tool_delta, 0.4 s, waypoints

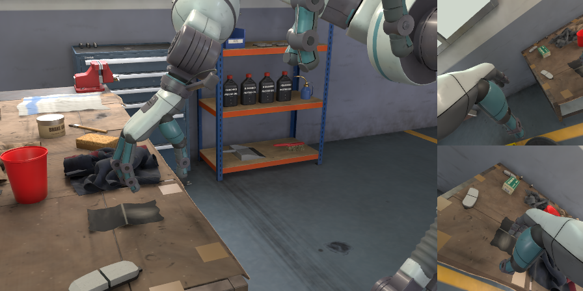R -123 333 764, 12 99 4, -94 13 -32, 76, tips 22 10 153, 30 106 155, 6 107 155. L 143 47 449, 0 100 0, 89 0 46, 119, tips 22 14 152, 30 -130 154, 6 -130 154. Camera 1272, 0 33 94, 100 0 0

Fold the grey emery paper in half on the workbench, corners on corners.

R507537548499500499501t500500500i500500500m500500500 L500501499
